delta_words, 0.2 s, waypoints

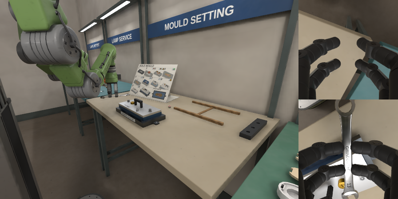R -221 221 815, -1 100 6, -20 -6 98, 7, tips 18 -12 130, 18 11 130, -18 11 131, -18 -12 130. L -502 226 1094, 1 100 0, -84 1 54, 23, tips 19 19 146, 18 -20 147, -18 -19 146, -18 19 147. Base. Camera 325, -1 29 96, 100 3 0

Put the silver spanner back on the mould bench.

R right 42 up 4 near 29 tipnear 1 ccw 3 close 7t500514490i500478484m500476480r500523485 L right 0 tipaway 0t500501501i500500500m500500500r500500500 B500500500
